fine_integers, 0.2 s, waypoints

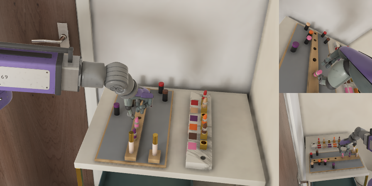R 510 347 913, 0 0 -100, 26 97 0, 26, tips 15 27 122, 24 68 123, 6 68 122, -9 31 79, -18 32 70. Base. Camera 874 -530 1619, -31 77 -55, 93 37 0
51010,34720,91280,4046,31136,41,2583,1523,2727,12169,2382,6811,12319,630,6809,12236,-885,3146,7856,-1810,3228,7013,0,0,0

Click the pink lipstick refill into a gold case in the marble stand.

51051,34717,90679,4056,31137,21,2474,1526,2888,12218,2380,6559,12319,628,6704,12287,-863,3125,7768,-1748,3252,7043,2,23,4
